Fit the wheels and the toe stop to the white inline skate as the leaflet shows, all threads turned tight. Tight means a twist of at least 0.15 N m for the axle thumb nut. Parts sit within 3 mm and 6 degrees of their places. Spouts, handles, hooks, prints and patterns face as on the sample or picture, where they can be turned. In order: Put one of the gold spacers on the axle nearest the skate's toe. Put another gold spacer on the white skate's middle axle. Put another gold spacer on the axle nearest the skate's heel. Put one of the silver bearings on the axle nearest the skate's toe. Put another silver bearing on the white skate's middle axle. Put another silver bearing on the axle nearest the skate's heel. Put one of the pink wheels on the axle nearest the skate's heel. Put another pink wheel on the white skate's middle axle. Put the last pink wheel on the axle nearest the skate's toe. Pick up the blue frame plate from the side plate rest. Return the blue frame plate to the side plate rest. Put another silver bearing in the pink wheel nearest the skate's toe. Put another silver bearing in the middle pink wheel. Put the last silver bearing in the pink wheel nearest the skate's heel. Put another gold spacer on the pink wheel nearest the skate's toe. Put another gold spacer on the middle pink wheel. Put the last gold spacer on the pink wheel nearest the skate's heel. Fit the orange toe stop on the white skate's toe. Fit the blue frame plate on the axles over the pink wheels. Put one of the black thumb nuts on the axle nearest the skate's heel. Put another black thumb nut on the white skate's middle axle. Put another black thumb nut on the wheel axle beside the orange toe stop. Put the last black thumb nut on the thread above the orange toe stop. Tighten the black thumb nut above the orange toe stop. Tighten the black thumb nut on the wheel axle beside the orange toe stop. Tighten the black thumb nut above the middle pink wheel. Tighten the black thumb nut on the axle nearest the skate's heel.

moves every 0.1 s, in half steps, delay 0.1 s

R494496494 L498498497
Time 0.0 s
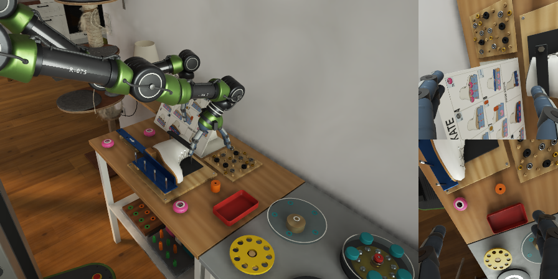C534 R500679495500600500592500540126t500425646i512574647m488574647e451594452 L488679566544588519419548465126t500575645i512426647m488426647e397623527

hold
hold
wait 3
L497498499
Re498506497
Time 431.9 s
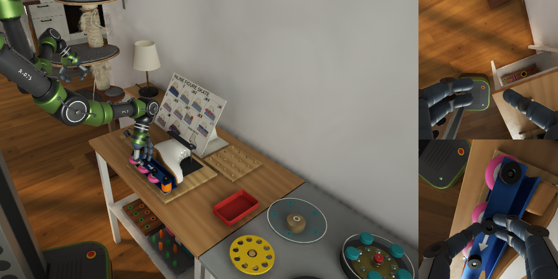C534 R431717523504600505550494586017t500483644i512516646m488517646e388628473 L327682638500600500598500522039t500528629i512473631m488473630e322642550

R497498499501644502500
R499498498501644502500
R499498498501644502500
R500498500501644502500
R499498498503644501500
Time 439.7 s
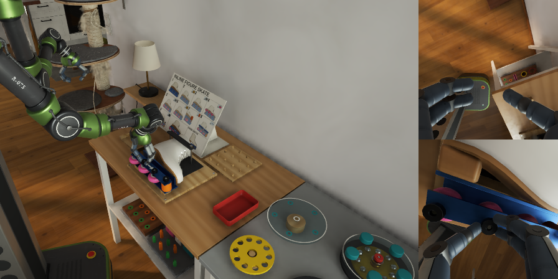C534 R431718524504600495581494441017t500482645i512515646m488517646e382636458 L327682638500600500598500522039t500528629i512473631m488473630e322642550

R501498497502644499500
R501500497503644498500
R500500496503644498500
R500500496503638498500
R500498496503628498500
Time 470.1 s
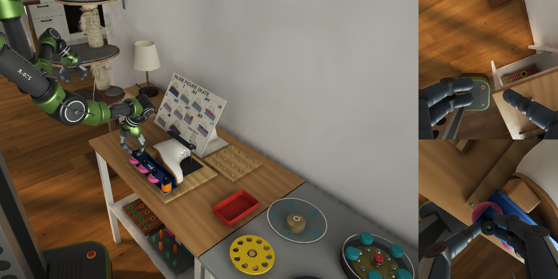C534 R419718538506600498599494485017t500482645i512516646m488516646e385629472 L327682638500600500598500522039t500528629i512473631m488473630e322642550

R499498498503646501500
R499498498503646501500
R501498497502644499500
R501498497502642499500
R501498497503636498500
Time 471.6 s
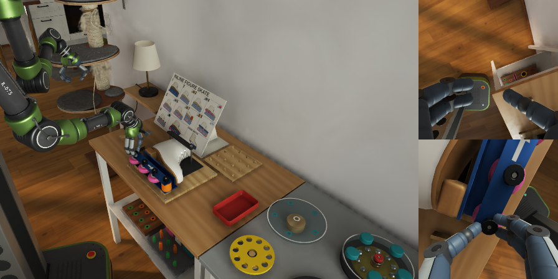C534 R419718539498600495464495407018t500482645i512517646m488517647e369640454 L327682638500600500598500522039t500528629i512473631m488473630e322642550

R496496498500438500500t500497500i500502500m500502500
R497496499500404500500t500497499i500504499m500504499
R497496499500376500500
R497498499501362502500
R497496499503354501500t500499500i500502500
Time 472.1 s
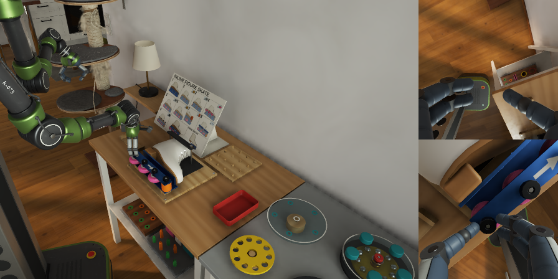C534 R419717538501600493526493404026t500478645i512520646m488521646e374638457 L327682638500600500598500522039t500528629i512473631m488473630e322642550

R497496499503350501500i500501501
R496496498503350501500
R496496498501350502500
R495498496499350503500
R495498496499350503500
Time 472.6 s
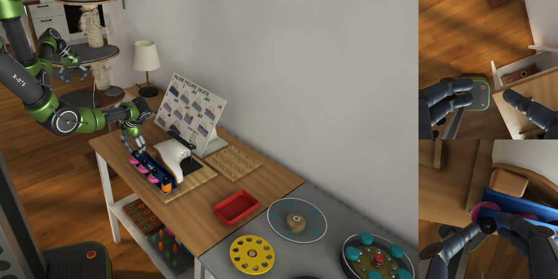C534 R419717538506600498593493463027t500478645i512522647m488521646e381633466 L327682638500600500598500522039t500528629i512473631m488473630e322642550

R497496495499352503500
R499496494499352503500
R499496494498352501500
R499496494498350501500
R499496494498350501500
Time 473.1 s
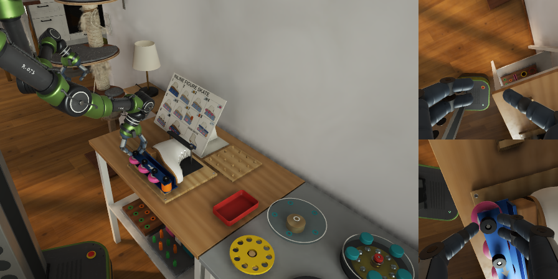C534 R419717538505600504580494560027t500478645i512522647m488521646e387624480 L327682638500600500598500522039t500528629i512473631m488473630e322642550

R500496496498350501500
R500498496497352499500
R501498497497352499500
R501498494499352498500
R502500496499350498500
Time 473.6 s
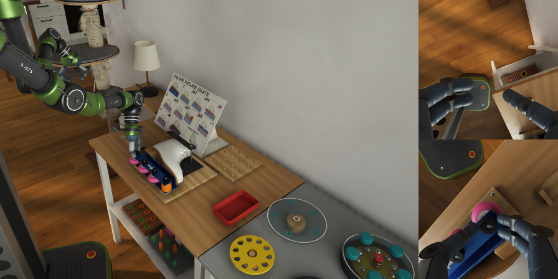C534 R419717538500600506490494599027t500478645i512522647m488521646e382624482 L327682638500600500598500522039t500528629i512473631m488473630e322642550

R500500496499350498500
R499500498499360498500
R499500498499400498500
hold
hold
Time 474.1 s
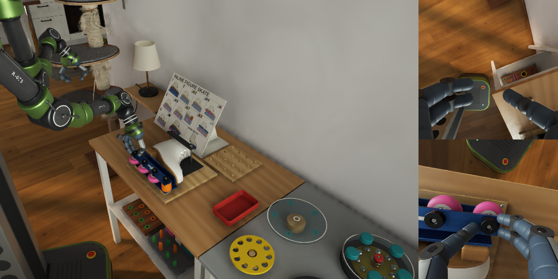C534 R419718538495600503414494551027t500478645i512522647m488521646e373633471 L327682638500600500598500522039t500528629i512473631m488473630e322642550

hold
hold
Ri500499500
Rt500504501i500495500m500496501
Ri500495500
Rt500504500i500495500m500496500
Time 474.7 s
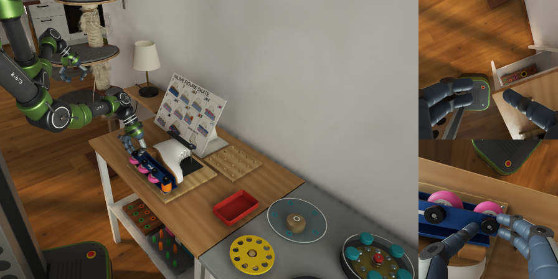C534 R419718538495600503413495549025t500478645i512520647m488521646e373633470 L327682638500600500598500522039t500528629i512473631m488473630e322642550

Rt500506500i500495500m500494500
Rt500501500i500499500m500494500
Rt500502499i500498499m500499499
Rt500514493i500488495m500490495
Rt500526487i500479491m500481491
Rt500531482i500475488m500476488
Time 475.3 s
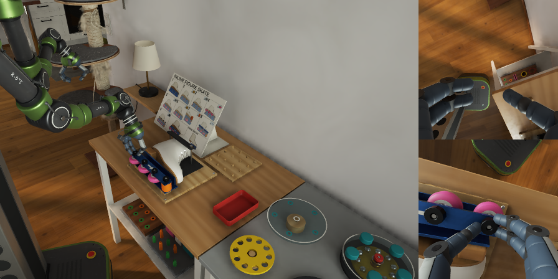C534 R419718538495600503413495549016t500483645i512516646m488516646e373633470 L327682638500600500598500522039t500528629i512473631m488473630e322642550

Rt500530483i500475488m500476489
R498496497500516500500t500529484
R498496497500544500500
R496496498500580500500
R496496498500612500500
R496496498499632498500
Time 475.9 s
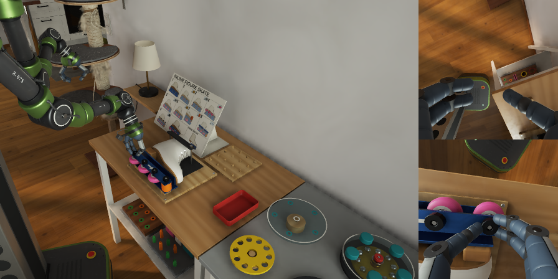C534 R419718538496600505429494570015t500484644i512516646m488516646e376630475 L327682638500600500598500522039t500528629i512473631m488473630e322642550

R496496498497642499500
R496496498498648501500
R496496498498650501500
R494496499498650501500
R497496499498650501500
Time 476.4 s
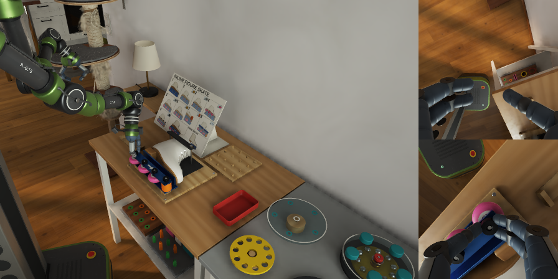C534 R419718538501600506509494599015t500484644i512516646m488515646e383623483 L327682638500600500598500522039t500528629i512473631m488473630e322642550

R497496499498650501500
R498496501501650502500
R498496501501650502500
R498496501501650502500
R500496500501652502500
